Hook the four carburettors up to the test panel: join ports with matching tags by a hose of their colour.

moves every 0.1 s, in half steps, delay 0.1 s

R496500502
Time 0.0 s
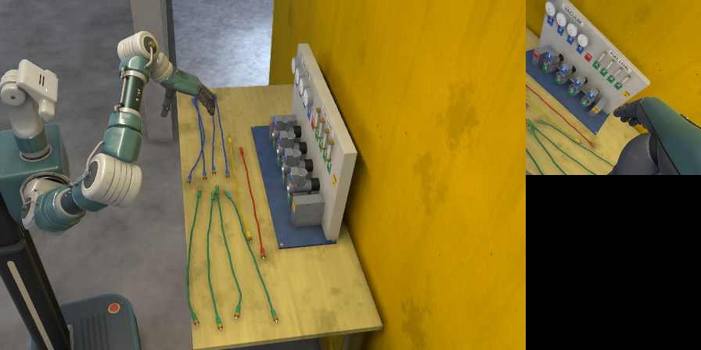C543 R455698519500600500595500532096t515488623i521606624m504606625r487607622l472604602e426685435

Rm500498500
Ri498500500m500481499r500489501l500498501
Ri496500500m500456485r500458494l502476507
Ri495500500m502446462r502437467l506446496
Rm502461457r503451448l507440468
Ri498500500m502484470r502479458l505463455
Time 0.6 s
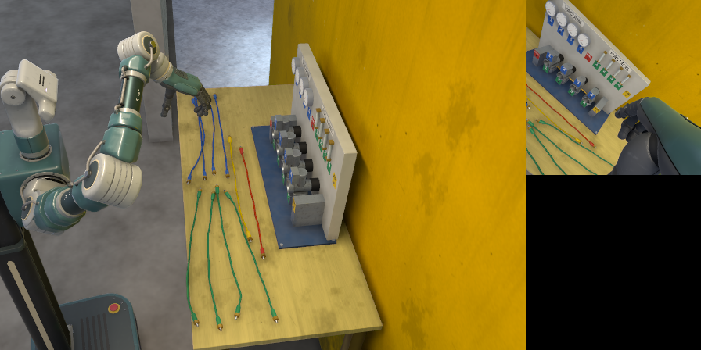C543 R455698519500600500595500532080t515488623i517606624m504560608r488560612l474575609e426685435

Rl501490466
Rm500499494l500501485
Rm500500496r500500498l501500496
R498498502r500500498l501500498
R502498502500498496500r500500498
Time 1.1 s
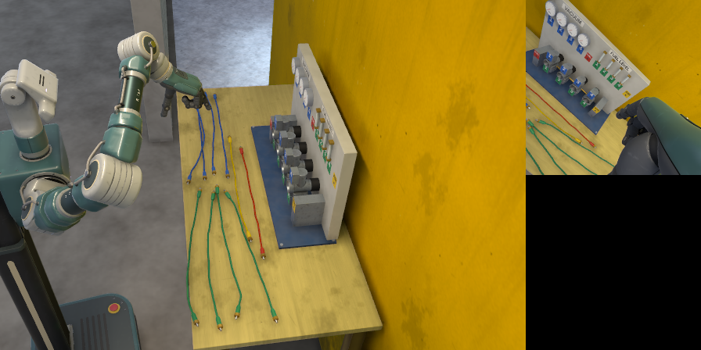C543 R455698519500600500595500532072t515488623i515605624m506544576r490539570l479538562e426685435

R508496504500494492500r500500498
R516494506502490486500l500501499
R526492508502486480500
R532488509502482474500r500501499
R538484511503478468500
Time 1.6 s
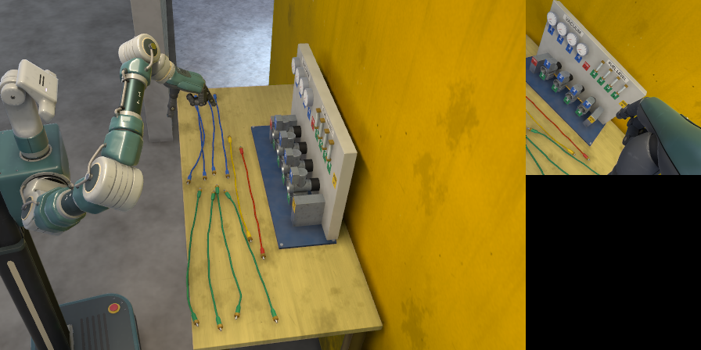C543 R460697520510599502592490538072t515488623i515606624m506544575r490539567l479539560e427686434

R542478511501474462500r500501499
R546472511499472454500
R546464509495470446500
R544456507491468440500
R542448505489468432500
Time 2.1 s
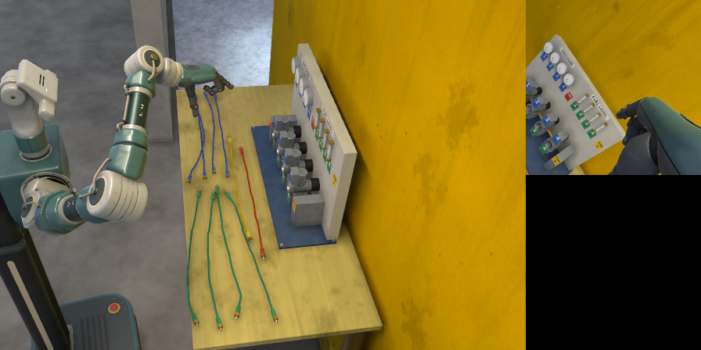C543 R474690522546589507570459559072t515488623i515606624m506544575r490540566l479539560e429692429

R536444503483470424500
R524436500480472416500
R510432498476472410500e507544464
R494430496470476403500e507548464
R476432494466482395500e503546462
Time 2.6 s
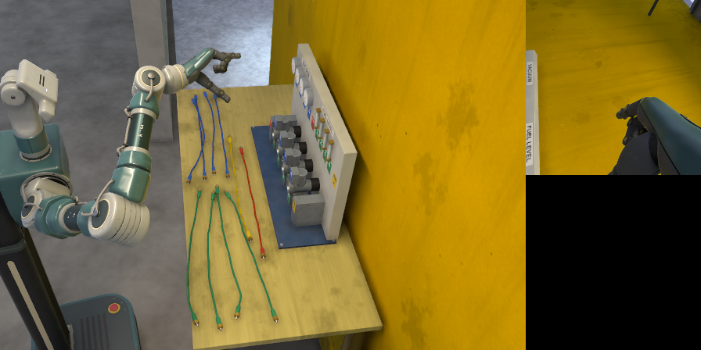C543 R484672523591538515511442581072t515488623i515606624m506544575r490540566l479539560e431701421

R456436493462486389500e499546460
R440446489460492383500
R426456483458500375500
R414470476456508371500
R406488472456514369500
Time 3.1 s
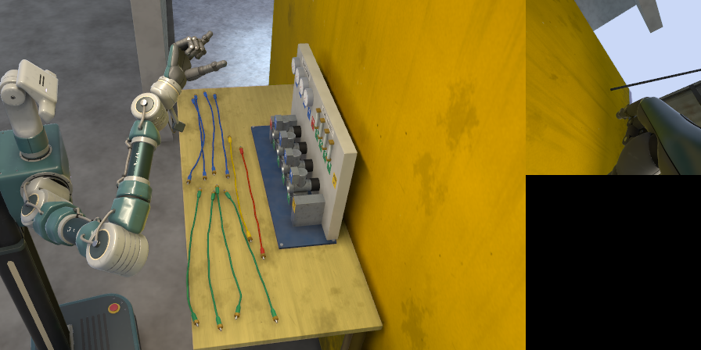C543 R472652520580447527465495593072t515488623i515606624m506544575r490540566l479539560e430712410

R406512472456518367500
R410538474454522367500
R418564479452522369500e465548453
R428588481452522373500
R442608481450518377500
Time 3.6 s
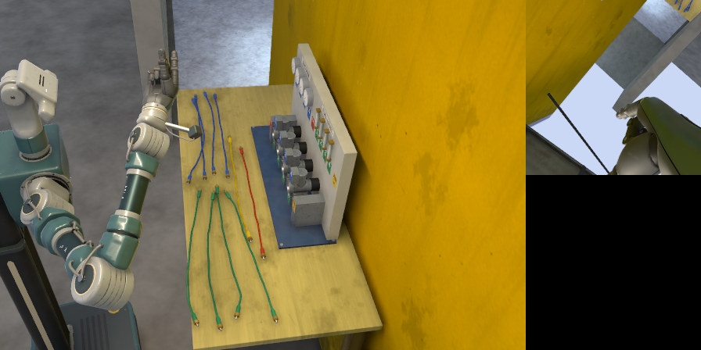C543 R445658514492417555517553583072t515488623i515606624m506544575r490540566l479539560e423725398

R462626479444516383500
R480636474440514391500
R497640462438512399500
R511640452436508409500
R521634440433504419500
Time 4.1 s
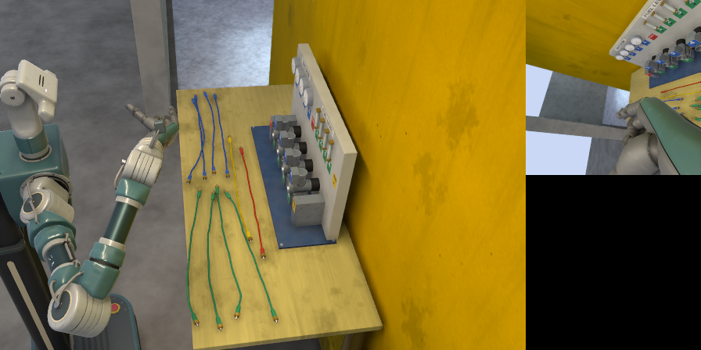C543 R435695507449495586580534550072t515488623i515606624m506544575r490540566l479539560e411735389

R527624430433502429500
R531612421433502439500
R530598417435500449500
R526582414439500459500
R522566416445500467500
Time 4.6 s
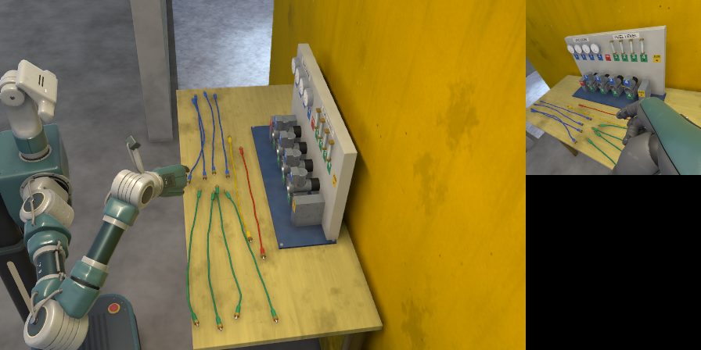C543 R444731486472571565593504536072t515488623i515606624m506544575r490540566l479539560e400741384

R515554422448500475500
R511544430454500481500
R507532440462500485500
R505522452470500489500
R503514466478500494500
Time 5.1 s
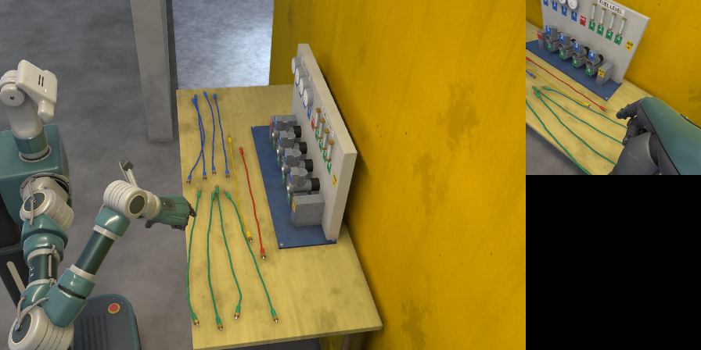C543 R450746463491596527593499536072t515488623i515606624m506544575r490540566l479539560e393743381

R500508480486500496500
R498504492
hold
hold
hold
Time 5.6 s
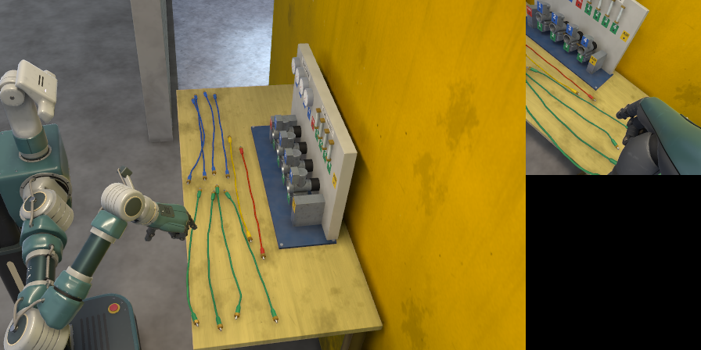C543 R451749457494598516593500536072t515488623i515606624m506544575r490540566l479539560e392744381

hold
hold
R496498504
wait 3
B501503499
B504509497
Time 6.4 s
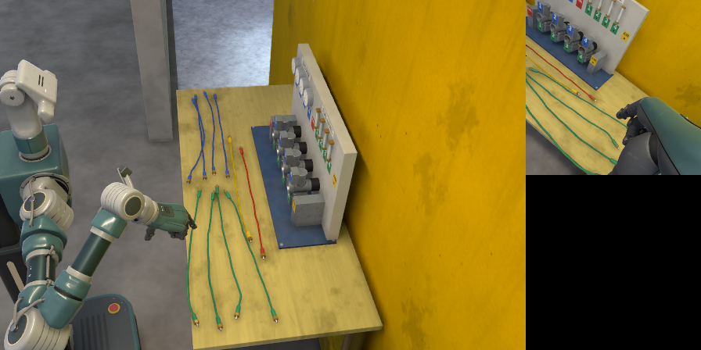C543 R450749458494598516593500536072t515488623i515606624m506544575r490540566l479539560e392744381

B508518495
B512528493
B516537490
B519545488
B521550486
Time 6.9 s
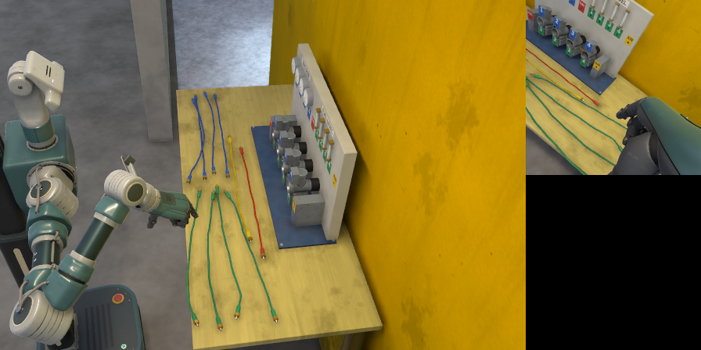C543 R450749470494598517594500533072t515488623i515606624m506544575r490540566l479539560e391744392

B524555485
B526559484
B527561483
B527562483
B527562483
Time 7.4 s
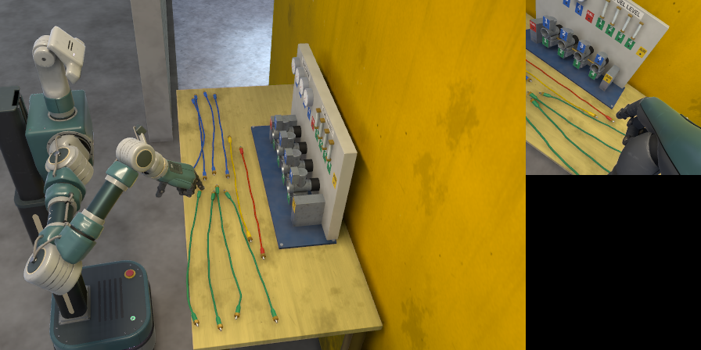C543 R452749497495598517596500527072t515488623i515606624m506544575r490540566l479539560e387744423

B526560484
B524557484
B522553485
B520548487
B518541489
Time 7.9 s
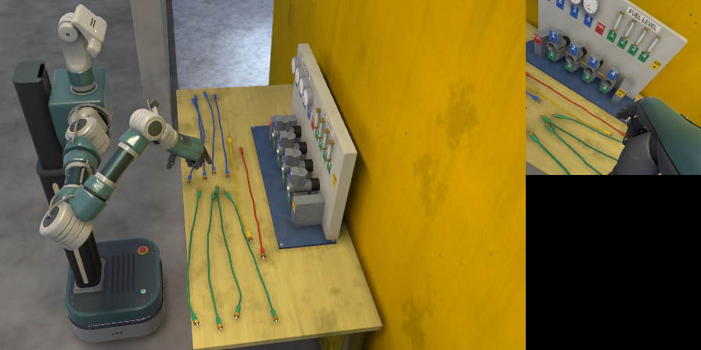C543 R455749525496598517598500521072t515488623i515606624m506544575r490540566l479539560e386744455

B515533491
B511524493
B506515495
B502506498
hold
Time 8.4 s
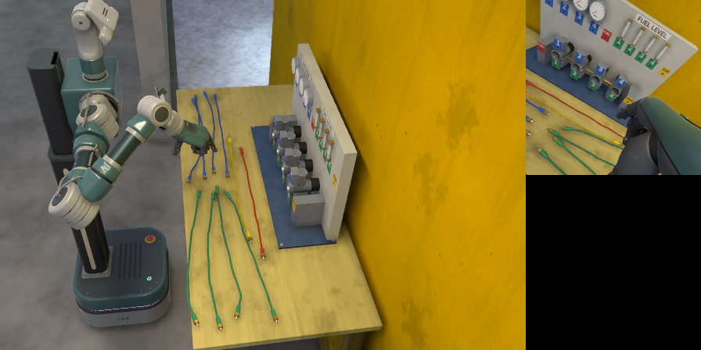C543 R457749537497598517598500519072t515488623i515606624m506544575r490540566l479539560e385744471

hold
hold
hold
hold
hold
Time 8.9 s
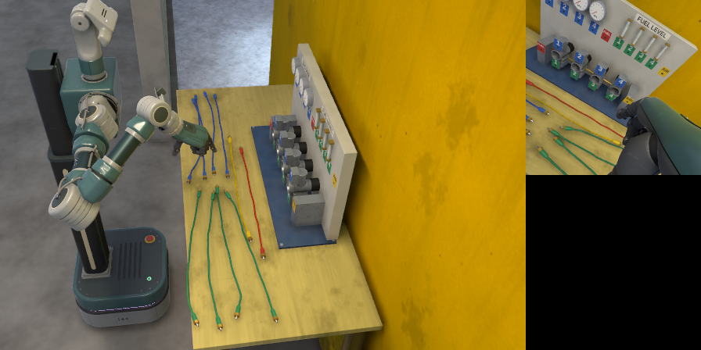C543 R457749537497598517598500519072t515488623i515606624m506544575r490540566l479539560e386744471

hold
R502502500500506500500t500502501i500498501
R506508498500514500500t500507502i500493502
R510516496500524500500t500512501i500488501
R516522492500534500500t500513500i500489500
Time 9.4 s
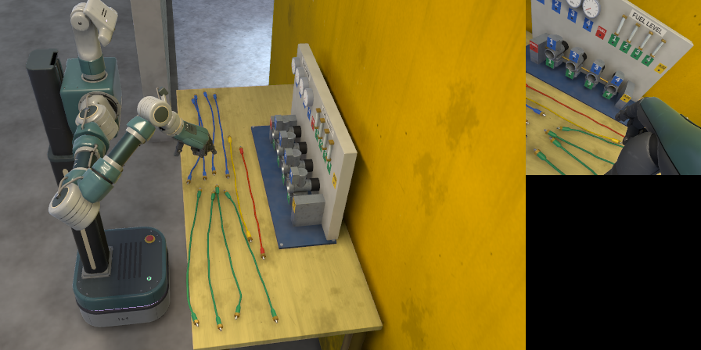C543 R458750536498598518599500512064t515492624i515599626m506544575r490540566l479539560e386744472

R520526488500544500500t500509500i500492498
R524530488500550500500i500491489
R526532488500550498500i500488483
R526532488500550498500t500500497i501490485
R526530488500552500500t500505492i501491492
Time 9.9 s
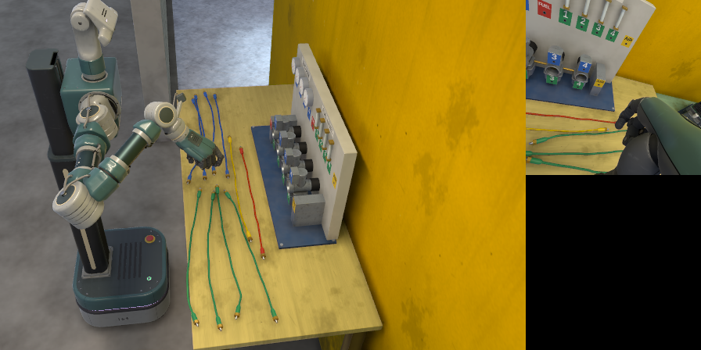C543 R465758533506598518595500469042t515504625i516579612m506544575r490540566l479539560e389743472

R526530488500552500500t500511484i501490498
R526532488500552498500t501510484i501495500
R524532486500550498500t501510489i501495500
R524532488500550500500t501509496i500496500
R526530488500552500500t501511499
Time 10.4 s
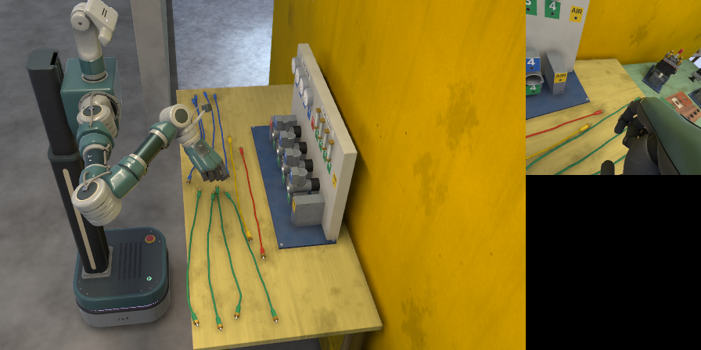C543 R473767528514598514570500429023t516518607i517568608m506544575r490540566l479539560e400741474

R526530488500552498500t500504499i501495498m500500499r500500499l500500499
R526530488500552498500t500497500i500499500m500499500l500500499e548498519
R524532488500552498500t500501500m500500501l500500501e548496521
R526530488500550498500m500500501l500500501e546494523
R526532490500550500500t501504500e544484523
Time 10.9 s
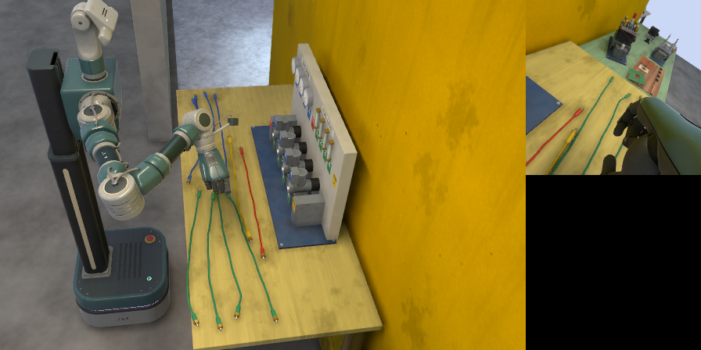C543 R481776525520598506529500404015t517524607i517565608m506543575r490540566l479539560e415741479

R526532490500552500500t501505498i501494498m500500498l500500499e544472525
R526530488498552498500t500501500i500501500m500500499l501500500e542468527
R526530488498550498500i500502500r500500501e541476529
R526530488500550500500t500499501m500500501e541484531
R526532488500552500500e539488531
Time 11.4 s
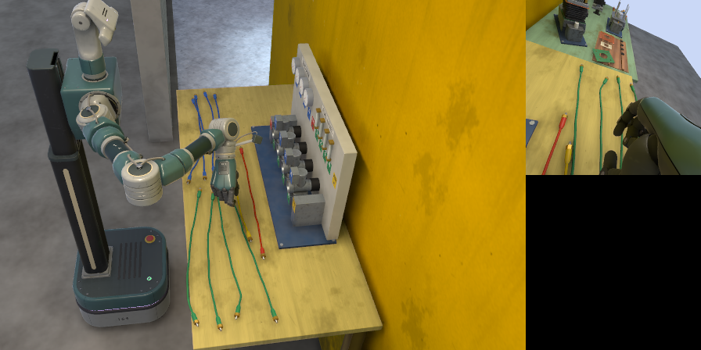C543 R489785521521598496481500402012t517528606i518566607m506543574r490540566l479539560e427734486

R526532488500552498500e539494533
R526530490500550498500e539492535
R526532488498550500500e539486539
R528532489498550500500e541482545
R528530489500550498500e539494543
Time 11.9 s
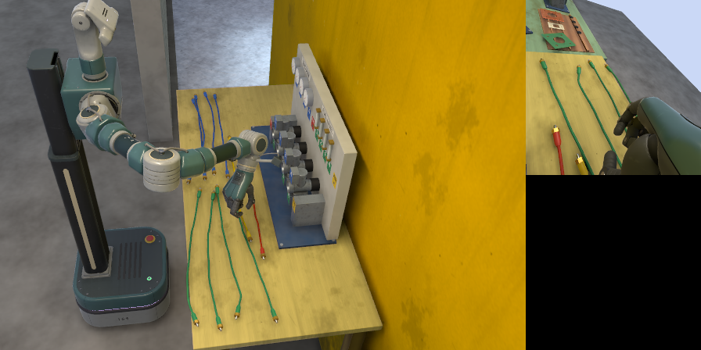C543 R497794516517598486437500422012t517528606i518566607m506543574r490540566l479539560e439731496

R528528489500550498500e537508541
R526532486498550500500
R528532489498550500500
R528532489498552498500
R528530487498550498500
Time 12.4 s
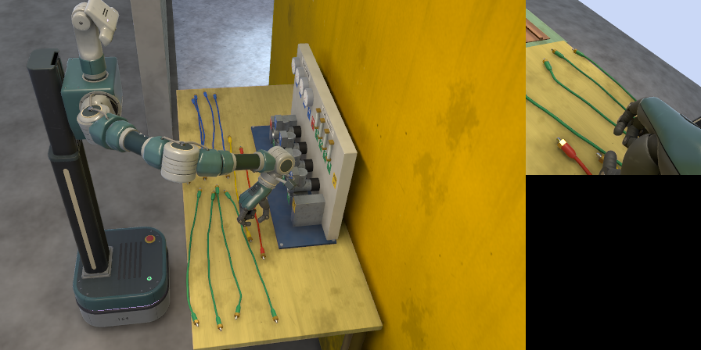C543 R505803513509597479408499460012t517528606i518566607m506543574r490540566l479539560e449734508

R524526486498544500500
R520522490500538500500
R514516492500528498500
R508510496498518498500
hold
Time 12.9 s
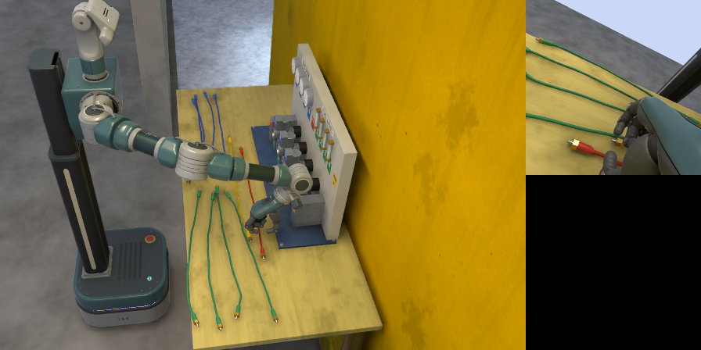C543 R511809509501597476400500494012t517528606i518566607m506543574r490540566l479539560e457743520

hold
R496498500500500500500
hold
hold
hold
hold
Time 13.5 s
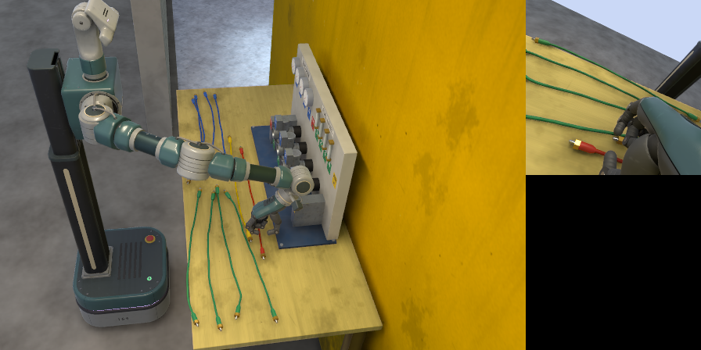C543 R511810509500597476400499497012t517528606i518566607m506543574r490540566l479539560e458745522

hold
R494496502
hold
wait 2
R498506496500498498500
R498514488500494498500
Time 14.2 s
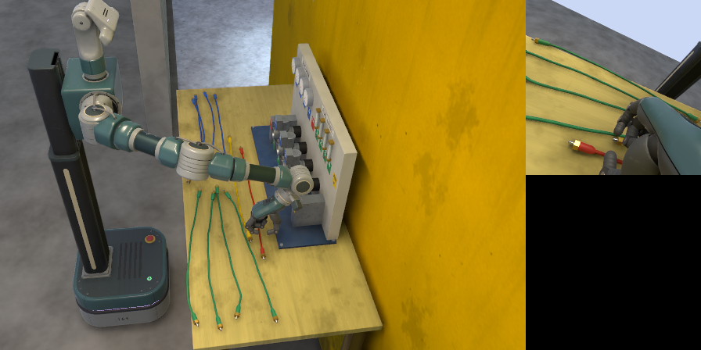C543 R511810509500597476400500497012t517528606i518566607m506543574r490540566l479539560e457745521

R496526478500490500500
R499536472500486500500
R498540476498488498500
R498536482498490498500
R498524490
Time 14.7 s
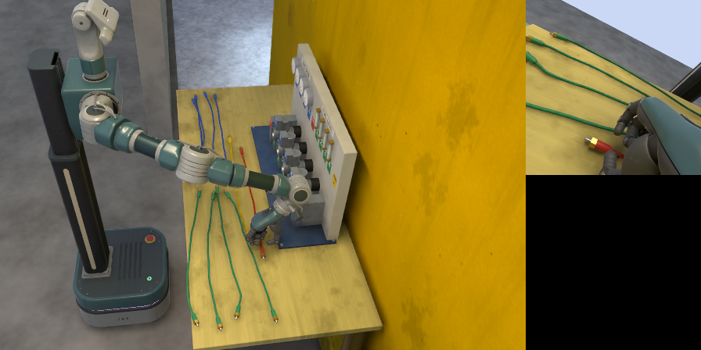C543 R511818503503597476401500488012t517528606i518566607m506543574r490540566l479539560e457749521

R496514498
hold
hold
hold
R496500502
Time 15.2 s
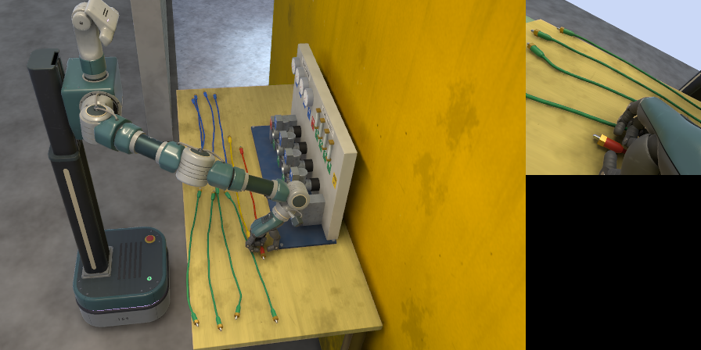C543 R512822502504597476401500485012t517528606i518566607m506543574r490540566l479539560e457751522

R496504502
R496506504
R496506504
R496506502
R496508502
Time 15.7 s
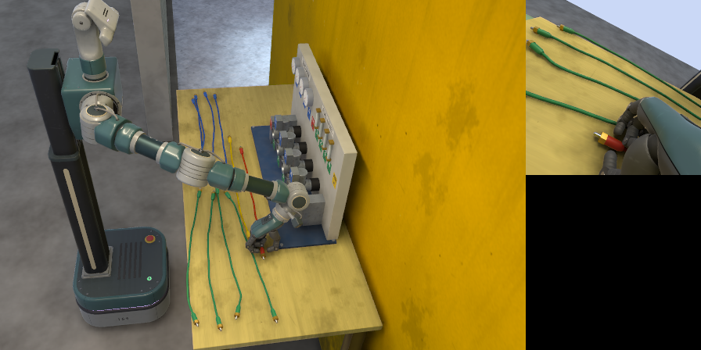C543 R512823502504597476401501485012t517528606i518566607m506543574r490540566l479539560e457752522

R496508502
R496506502502498500500
R496496502500500500500
Ri500500501
Ri499500501
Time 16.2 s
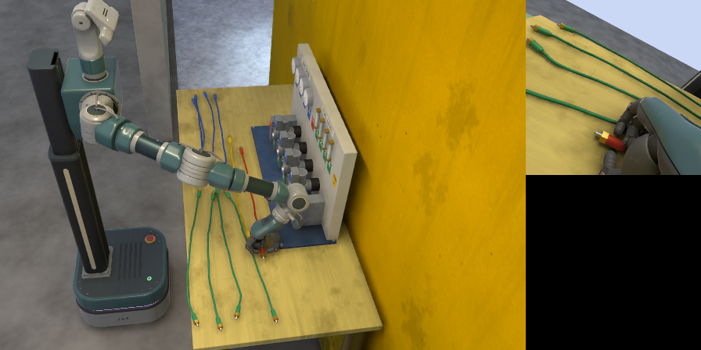C543 R512824502504597476401500485012t518528606i518566607m506543574r490540566l479539560e458753524

hold
hold
hold
R496500502502498498500t500502499i500498499r500500499
Rt500504499i501496499m500500498r500500498l500500498
R496500502t500501500i500499500m500501500r500500499l500500499
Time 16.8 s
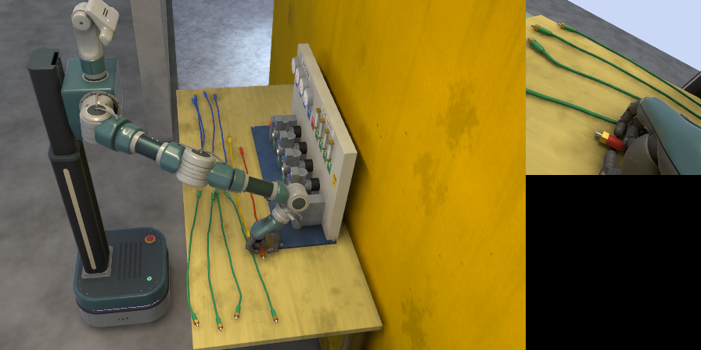C543 R512824502504597477401501484011t518529606i517566607m506543574r490540566l479539560e457753523

R496502502500500500500t500502499i500497499m500500499r500500499l500500499
Rt500503501i500496501m500500501r500500501l500500501
hold
Rt500503501i501495500
Rt500502500i501494499
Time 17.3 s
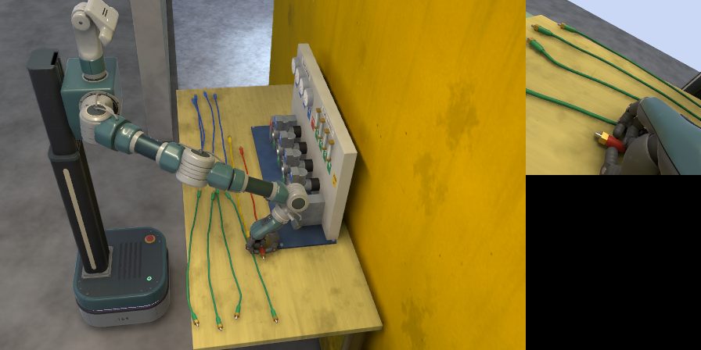C543 R511824502504597477401500484005t518533607i518564609m506543574r490540566l479539560e457753523

Rt500502500i500499499
R498502502
Rt500502500
hold
Rt500502500
hold
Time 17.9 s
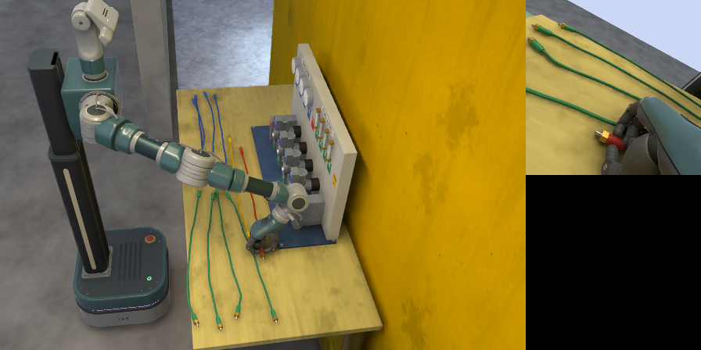C543 R511824502504597477401500484002t518536607i518563608m506543574r490540566l479539560e457753523

Rt500498499
Rt501506495i502492496m500500499r500500499l500500499
Rt502514490i503484491m500500497r500500497l500500497
Rt503519488i504480488l501500497
Rm500500497r500500497
R498502502m500500497r500500497l501501498
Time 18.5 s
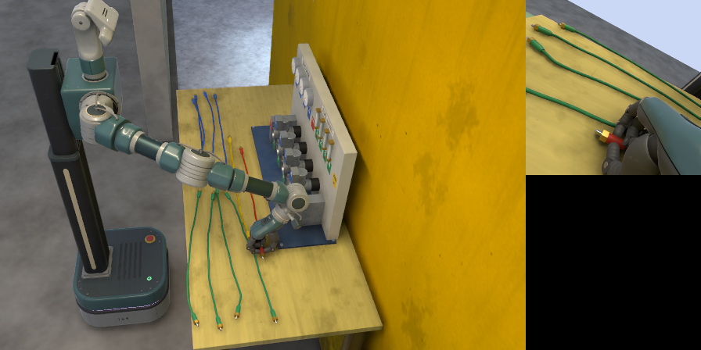C543 R511824502504597477401500484000t518538604i518560606m506543571r490540563l479539557e457753523

Rm500500497l501500498
Rm500500497r500500497l500500498
Rt502518488i504481489m500500497l500500498
Rm500500497r500501497l500500498
hold
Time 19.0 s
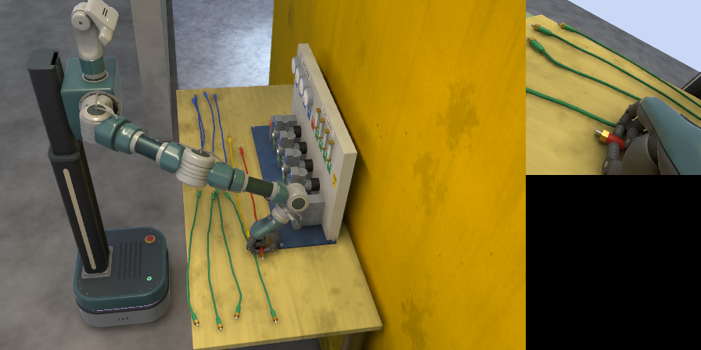C543 R511824502504597477401500484000t518539605i518560607m506544566r490540559l479540554e457753523

Rm500501498l500501498
Rt502519488i504480488m500501498r499501498
R498498502
R498492502
R496478502t503519487m500501499r500502499l500501499
